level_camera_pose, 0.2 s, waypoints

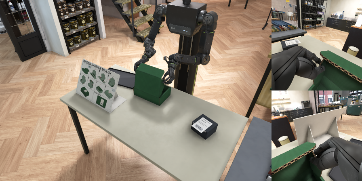R -17 832 1279, -4 69 -73, -100 -1 5, 1, tips 18 36 102, 19 52 107, 5 47 106, -10 47 101, -23 39 92. L 166 831 1144, -68 69 -26, -36 1 93, 0, tips 22 -35 102, 23 -51 107, 4 -43 104, -10 -51 101, -23 -41 92. Base. Camera 1023, -3 62 78, 100 5 0
R496708570496569427400499505001t500500500i500500500m500500500r500500500l500500500 L542708536432569474464501593000t500500500i500500500m500500500r500500500l500500500 B500500500

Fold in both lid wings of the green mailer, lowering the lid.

R498709568499568427400500502000t498517491i497478491m500490495 L540708538431568476468500595000t493483491i493521491m500505498r499501500l500500501
